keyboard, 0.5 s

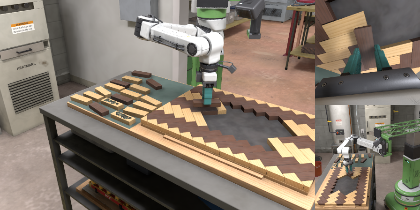R 186 516 1064, 0 100 1, 0 1 -100, 34. Base. Camera 618, -1 45 89, 100 2 0

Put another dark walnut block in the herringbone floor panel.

> d27 f13 s24 q5 x9
